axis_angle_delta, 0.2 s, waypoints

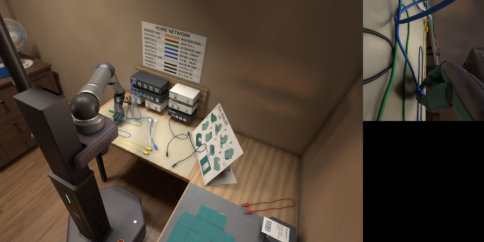R 390 177 19, -69 11 -71, -35 -91 20, 0, tips 15 37 124, 16 59 125, 7 44 65, -10 41 57, -21 40 52. Base. Camera -411 -650 997, 71 29 -64, 45 -89 9

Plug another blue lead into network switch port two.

position: 0.4 0.3 2.7; rotation: 0.43 -0.19 0.88 3.7; thumb: 0.4 2.4 -1.0; index: 0.4 -2.4 -1.1; middle: 0.0 0.0 -0.1; ring: -0.1 0.1 -0.1; little: 0.0 0.1 -0.1
base: 0.0 0.0 0.0
